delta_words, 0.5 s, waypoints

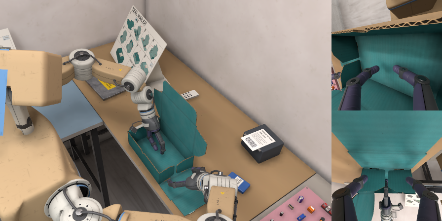R 89 971 689, -40 67 63, -85 -1 -53, 89, tips 0 -53 146, 0 53 147. L -1 992 829, 28 88 -38, -50 47 73, 31, tips 0 22 145, 0 -25 147. Base. Camera 1019, 2 68 73, 100 -3 0

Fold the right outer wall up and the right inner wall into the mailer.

R right 35 up 14 near 56 tipnear 9 cw 33 tipleft 19 close 13t500505500i500492500 L left 1 down 9 away 1 tipaway 0 open 23t500523504i500500500 B500500500
